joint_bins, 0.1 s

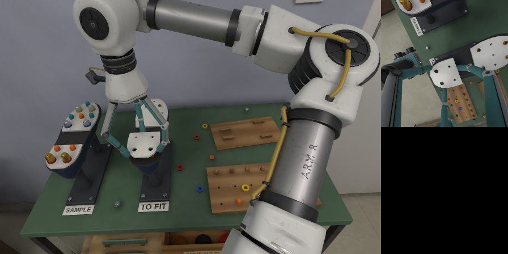R joints 141 33 -91 103 -60 100 -56, 480 -44 187, -1 0 -100, 62 -79 0, 71, tips 0 -43 199, 36 20 199, -36 21 199. Torso joints 124. Base. Camera 87 -177 590, 74 3 -67, -2 -100 -6

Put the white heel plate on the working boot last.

128 128 128 128 128 128 128 82 128 128 128 128 128 128 128 128 128 128 128 128 128
